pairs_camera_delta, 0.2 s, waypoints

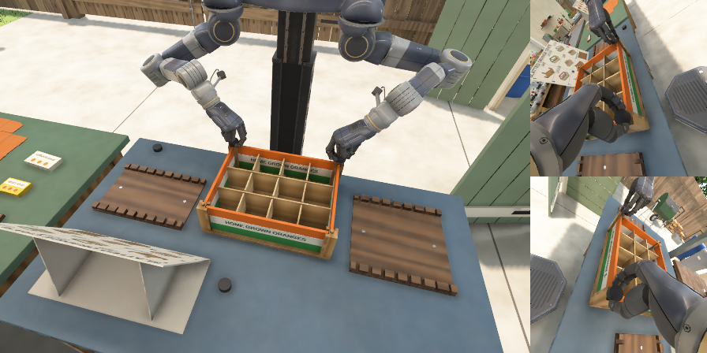R -104 -118 957, 0 69 73, 87 36 -33, 27, tips 15 24 125, 25 67 125, 6 66 125, -10 43 56, -22 41 51. L 233 -64 893, -1 69 73, 100 -1 2, 25, tips 16 -25 124, 26 -64 125, 7 -66 125, -10 -43 56, -22 -42 51. Base. Camera 749, 1 -68 -73

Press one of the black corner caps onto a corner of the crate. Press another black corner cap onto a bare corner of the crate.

R: position x=+0 y=-3 z=-2 rotation rx=+0.1 ry=-0.1 rz=+0.1 grip=+4 thumb thumb_x=+0 thumb_y=-2 thumb_z=+0 index index_x=+0 index_y=+3 index_z=+0 middle middle_x=+0 middle_y=+3 middle_z=+0 ring ring_x=+0 ring_y=+0 ring_z=+0 little little_x=+0 little_y=+0 little_z=+0 | L: position x=+0 y=+5 z=+6 rotation rx=-0.1 ry=+0.1 rz=-0.1 grip=-15 thumb thumb_x=+5 thumb_y=-37 thumb_z=-16 index index_x=-4 index_y=+21 index_z=-8 middle middle_x=-1 middle_y=+17 middle_z=-8 ring ring_x=+0 ring_y=+0 ring_z=+0 little little_x=+0 little_y=+0 little_z=+0 | base forward=+0 left=+0 turn_left=+0.0
